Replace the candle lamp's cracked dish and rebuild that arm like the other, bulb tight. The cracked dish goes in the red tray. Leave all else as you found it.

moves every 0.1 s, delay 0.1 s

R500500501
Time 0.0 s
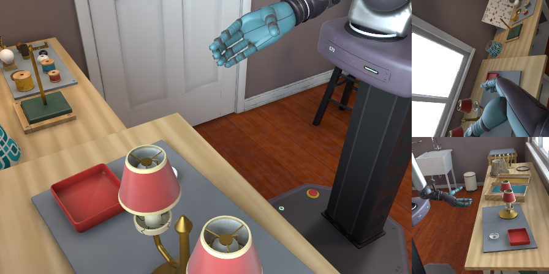C537 R518576419466504406415542532096t515488623i521606624m504606625r487607622l472604602e585481461

hold
Ri501500500r500489501l500498501
Ri502500500m501500500r500458494l502476507
Rm502500500r502436467l506446496
Rm502500500r503447447l507438468
Ri501500500r502475452l504460454
Rl502486464
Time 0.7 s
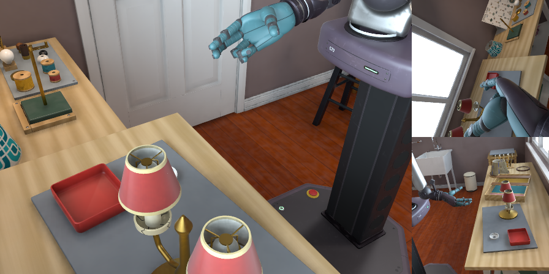C537 R518576419466504406415542532096t515488623i523606624m506606625r489544593l477552599e585481461

Rr500500493
Rr500500498l501500497
R501496501l501500498e501497500
R501490501r500500499l501500498e501490500
R501480501e502482502
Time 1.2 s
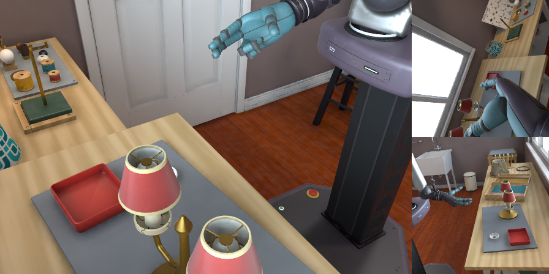C537 R518576419466504406415542532096t515488623i524605624m506606625r490540567l479538563e585481461

R500473501l500500498e504475505
R500468501e508472508
R500470501e506472506
R500472501l500501499e502474502
R500479501e492476493
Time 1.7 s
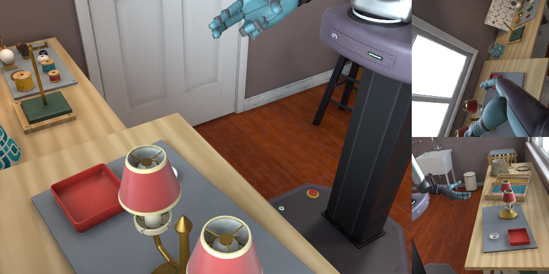C537 R518565419466504406415542532096t515488623i524605624m506606625r490540566l479538561e588471464

R500487501e489483490
hold
hold
hold
hold
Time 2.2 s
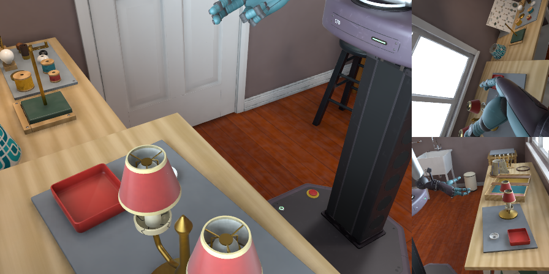C537 R518559419466504406415542532096t515488623i524605624m506606625r490540566l478539560e585465461

B503501500
B514502500
B530505500
B545507500
B553509499
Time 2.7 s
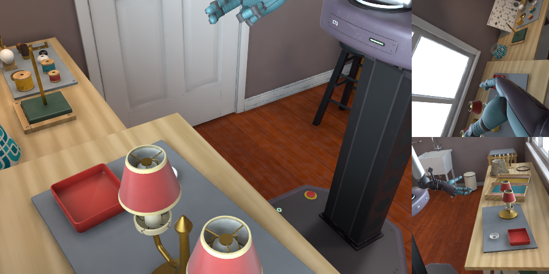C537 R515559416466504406415542532096t515488623i524605624m506606625r490540566l478539560e581465458

B552508499
B544507499
B531505500
B514503500
hold
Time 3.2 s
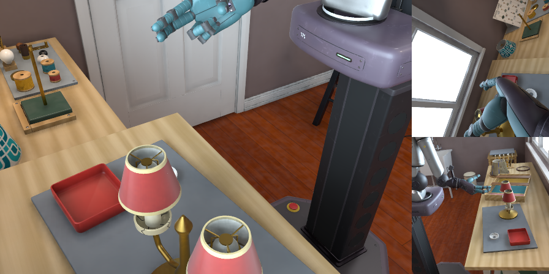C537 R494560399466504406415543532096t515488623i524605624m506606625r490540566l478539560e562465443

hold
hold
hold
hold
hold
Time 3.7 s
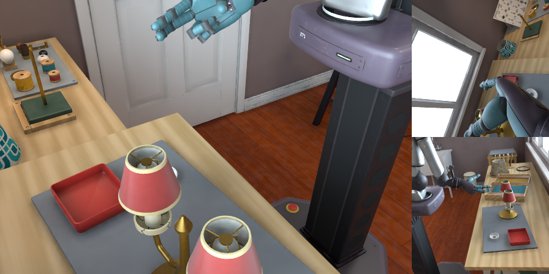C537 R494559400466504406415542532096t515488623i524605624m506606625r490540566l478539560e562465442

hold
hold
R497502491504499501500t500510501i500492501m500490500
R493504481509497501500
R490506470514495502500t500508501i500493501m500495500
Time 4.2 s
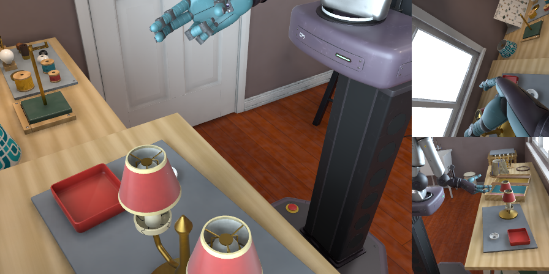C537 R494560398467506406415541533094t515493624i524601625m506601625r490540566l478539560e562465442

R489506467517494503500t500502500i500499500m501500500
R489506467519493504500i500498500m500498500
R489506468520493504500
R489506470520493504500i500499500
R490506471520493504500
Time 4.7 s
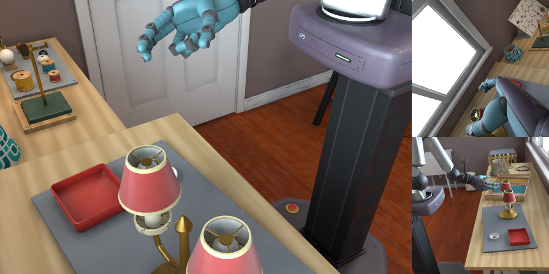C537 R489564384475529408410528533084t515497624i524596626m506596625r490540566l478539560e563465439

R490508471520493504500
R490509471520493505500
R490511471520493505500
R491514472520493505500
R492518474519494505500
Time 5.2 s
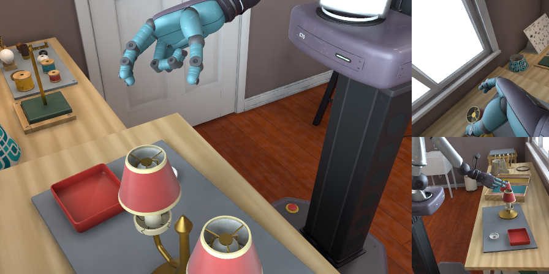C537 R485569371481554418405512530084t515497624i524596626m506596625r490540566l478539560e563466433

R493521477517494505500
R495520483513496504500
R497517489509497503500
R499511495
hold
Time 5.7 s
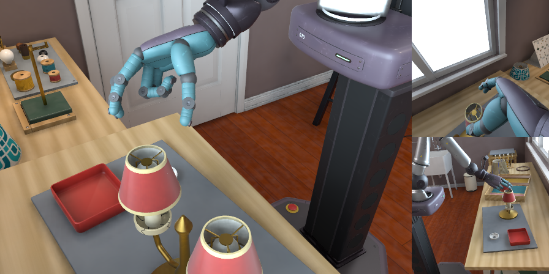C537 R482578363483569430403501524084t515497624i524596626m506596625r490540566l478539560e563471419

hold
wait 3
R501498502
R501498503
hold
hold
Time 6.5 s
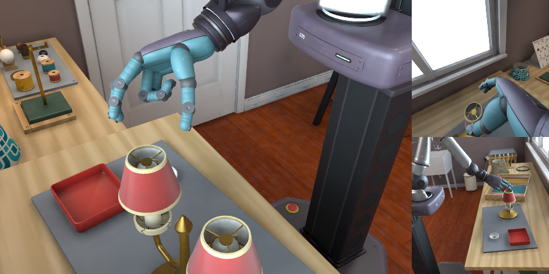C537 R482578362483570430403500524084t515497624i524596626m506596625r490540566l478539560e563472417

hold
R499511497
R497524492e489516474
R496535488
R496538487
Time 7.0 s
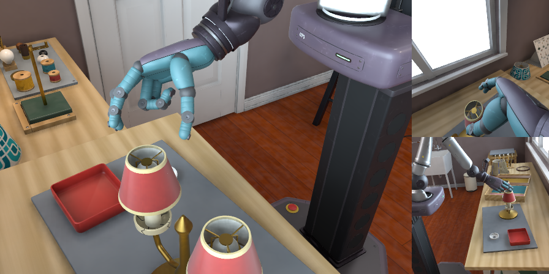C537 R482583361483570430403500524084t515497624i524596626m506596625r490540566l478539560e561474414

R497532490500500500500
R498523494
R500512498
hold
hold
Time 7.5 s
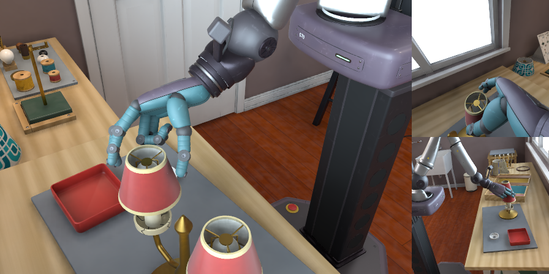C537 R481595357483570430403500524084t515497624i524596626m506596625r490540566l478539560e555483403

hold
Rt500507500i500495500m500494500
Rt500513500i500489500m500488500
Ri500489500
Rt500504500i500498500m500498500r500500499l500500499
Rt500504500i500499500m500499500r500500497l501500497
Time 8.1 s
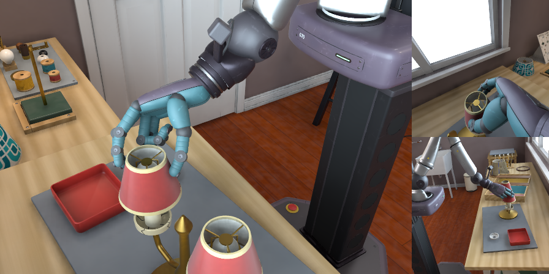C537 R481595357483570430403500524064t515507624i524586626m506587625r490540566l478539560e555483402

Rt500506500i500499500m500497499
R500497501r500500497
R500486501i500498500m500496500r500500497l500500498
R500472501i500498500m500495500l500500498
R501459503r500501498
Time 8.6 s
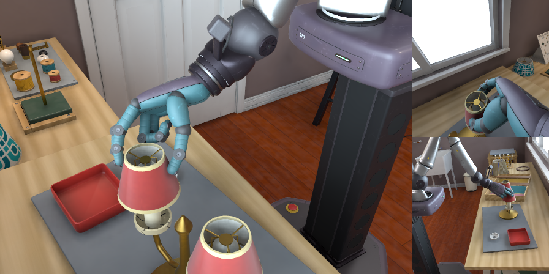C537 R480592357483570431403500524062t515509624i523585626m506587625r490540562l479539556e556482403

R503453505500501500500t500505500l500501498
R509454514500503500500r500501499
R517462523500504500500
R525484534500505500500e531485524
R529507540500506500500
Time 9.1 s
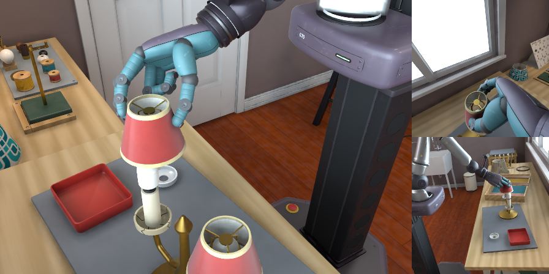C537 R484575362481570431404500527061t515509624i523584626m506586625r490541560l478540554e567472416

R528529540500507500500
R525543536500508500500
R521553530500508500500
R517558525500508500500
R514561520500508500500e484547436
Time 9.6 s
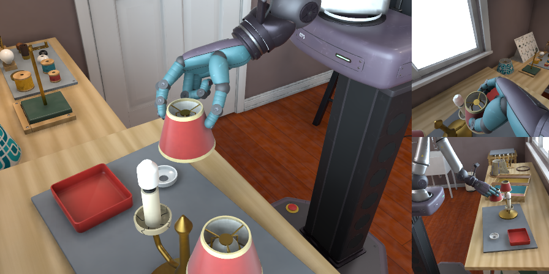C537 R495589377473570434407500537060t515510624i523584626m506586625r490541560l478540554e570474412

R511563516500508500500e485556435
R509564513500508499500e487563439
R507564510500508499500
R505560508500507500500
R504555505500505500500
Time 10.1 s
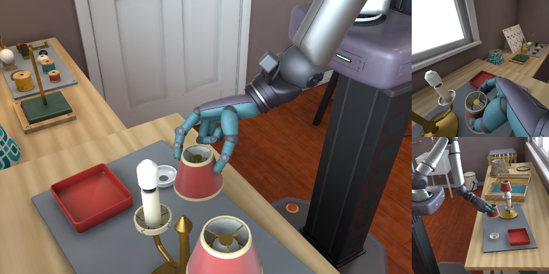C537 R498617383466570437412500548060t515510624i523584626m506586625r490541560l478540554e564498386

R503545504500504500500i500499500r500501500
R502534502l501500501
R501520502t500503500
Rr500500501
Rt500502500i500501500l500500501
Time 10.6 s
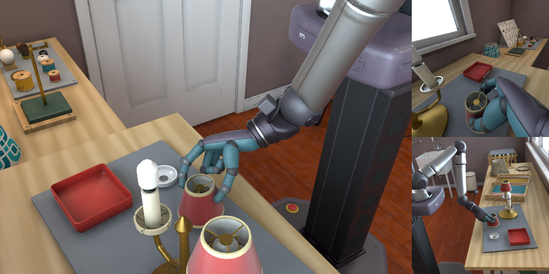C537 R499633383463570439415500552059t515510624i523583626m506586625r490542560l479540555e560518375

Rm500497500r500499502
Rt500501500l500499502
R500500501m500498500
R501503501500501501500r500500501
R502507500500501503500t500504500i500499500m500497500e507514494
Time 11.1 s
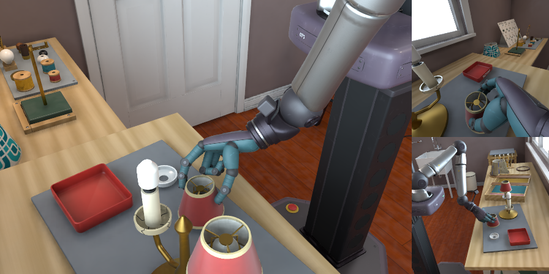C537 R499634383463570439415500552060t515509624i523584626m506585626r490541563l479539557e560518375

R503509500m500497499e508516493
R502509500r500500499l500501499e505514494
Re503508497
Rt500503500
R500500502t500502500l501500500
